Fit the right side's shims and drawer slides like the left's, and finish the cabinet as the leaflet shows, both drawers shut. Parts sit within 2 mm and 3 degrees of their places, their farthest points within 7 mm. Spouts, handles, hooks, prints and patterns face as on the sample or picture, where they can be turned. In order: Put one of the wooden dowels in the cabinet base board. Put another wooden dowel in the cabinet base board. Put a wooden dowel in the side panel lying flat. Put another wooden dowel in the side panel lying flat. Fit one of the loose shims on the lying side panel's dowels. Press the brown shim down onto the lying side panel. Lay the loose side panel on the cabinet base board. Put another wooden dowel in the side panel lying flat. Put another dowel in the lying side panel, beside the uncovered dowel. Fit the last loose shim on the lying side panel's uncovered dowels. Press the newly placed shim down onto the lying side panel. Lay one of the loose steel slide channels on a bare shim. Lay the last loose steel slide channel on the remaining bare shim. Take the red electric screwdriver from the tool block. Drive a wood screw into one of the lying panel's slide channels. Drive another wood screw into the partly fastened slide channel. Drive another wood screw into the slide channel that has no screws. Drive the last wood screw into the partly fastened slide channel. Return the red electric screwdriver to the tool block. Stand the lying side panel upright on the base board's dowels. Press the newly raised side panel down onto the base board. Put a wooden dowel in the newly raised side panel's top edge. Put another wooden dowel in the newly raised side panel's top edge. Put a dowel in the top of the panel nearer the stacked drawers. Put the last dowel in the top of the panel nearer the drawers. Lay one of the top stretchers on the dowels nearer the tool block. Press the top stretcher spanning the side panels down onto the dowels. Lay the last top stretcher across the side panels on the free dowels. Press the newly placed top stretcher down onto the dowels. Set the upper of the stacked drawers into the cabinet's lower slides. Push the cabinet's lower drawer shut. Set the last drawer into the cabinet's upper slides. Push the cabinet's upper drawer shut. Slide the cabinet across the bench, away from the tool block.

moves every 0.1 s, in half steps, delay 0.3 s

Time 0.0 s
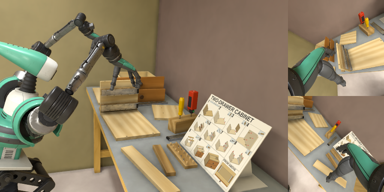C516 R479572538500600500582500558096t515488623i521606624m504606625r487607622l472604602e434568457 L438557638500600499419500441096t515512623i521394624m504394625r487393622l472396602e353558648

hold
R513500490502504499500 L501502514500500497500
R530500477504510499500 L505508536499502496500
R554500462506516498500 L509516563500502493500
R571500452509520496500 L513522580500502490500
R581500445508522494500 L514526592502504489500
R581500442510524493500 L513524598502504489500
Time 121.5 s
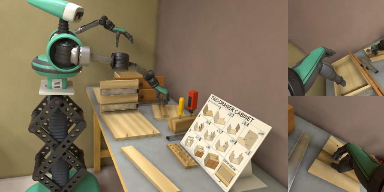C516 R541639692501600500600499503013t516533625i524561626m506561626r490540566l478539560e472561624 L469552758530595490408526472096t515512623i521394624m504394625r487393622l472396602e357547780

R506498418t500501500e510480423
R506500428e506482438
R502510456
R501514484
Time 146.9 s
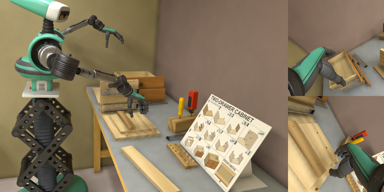C516 R499626594518598489570495571057t515511624i521583626m504583625r487583622l473585609e421552523 L451551742530595490408526472096t515512623i521394624m504394625r487393622l472396602e340547765

R525532464494474489500
R510538483496480491500
R502528496497488492500
hold
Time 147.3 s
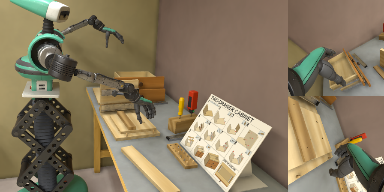C516 R508630583528595490554493584057t515511624i521583626m504583625r487583622l473585609e420552523 L451551742530595490408526472096t515512623i521394624m504394625r487393622l472396602e340547765

hold
hold
hold
hold
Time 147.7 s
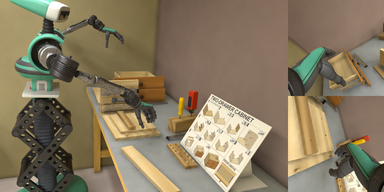C516 R508633582532594490549493587057t515511624i521583626m504583625r487583622l473585609e421553523 L451551742530595490408526472096t515512623i521394624m504394625r487393622l472396602e340547765

R498500501
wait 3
B500498501
B499494503
B498487506
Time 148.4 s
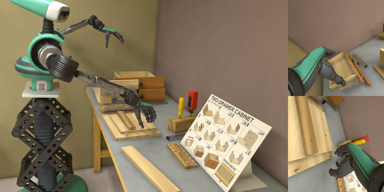C516 R508633583532594490549493587057t515511624i521583626m504583625r487583622l473585609e421553523 L451551742530595490408526472096t515512623i521394624m504394625r487393622l472396602e340547765

B498479509
B498471512
R501502494501500502500 B497465514
B496459517
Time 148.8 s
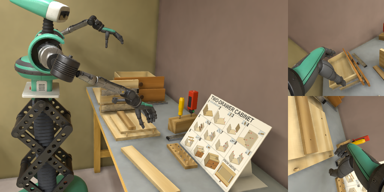C516 R510633581532594490548493588057t515511624i521583626m504583625r487583622l473585609e424553519 L450552740530595490408526471096t515512623i521394624m504394625r487393622l472396602e338547760

R500500497 B496455519
B497450521
B496447522
B496444524
